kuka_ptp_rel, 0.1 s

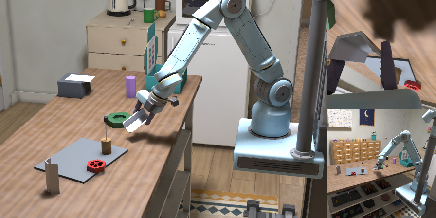R joints -35 27 -3 119 -51 25 5, 502 226 931, 41 -6 -91, -80 46 -39, 53. Torso joints 497. Base. Camera 97 1963 1700, 18 -91 -38, -98 -20 1

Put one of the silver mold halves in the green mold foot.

PTP_REL {A1 0.37, A2 0.32, A3 0.39, A4 -1.03, A5 -0.30, A6 2.59, A7 -2.82}
GRIP(43.3)
